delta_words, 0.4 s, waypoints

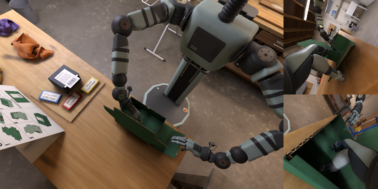R 42 791 247, -4 100 -7, 81 -1 -58, 73, tips 11 -4 104, 17 82 106, 3 82 105, -11 83 102. L 272 753 101, -58 81 10, 66 54 -52, 81, tips 13 11 103, 18 -89 104, 3 -89 105, -10 -90 102. Base. Camera 805, 10 89 44, 99 -11 0

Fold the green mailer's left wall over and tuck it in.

R down 13 away 3 tipaway 0 open 1t501501500i501502500m500500500r500500500 L left 33 down 2 away 24 tipaway 6 cw 3 tipleft 12t500500500i499500500m500500500r500500500 B500500500
